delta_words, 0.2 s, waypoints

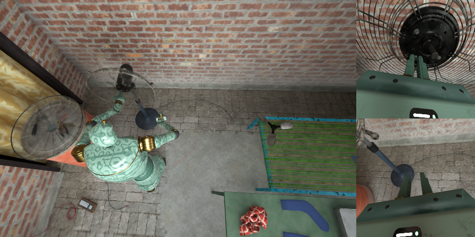R -265 1628 765, -13 67 73, 98 -1 19, 24. L -658 1365 924, 4 0 100, 98 20 -4, 9. Base. Camera 2359, -4 91 40, 100 4 0

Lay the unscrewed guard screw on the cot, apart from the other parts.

R up 1 tipaway 0 L left 1 up 2 near 1 tipnear 1 tipright 28 close 9 B500500500
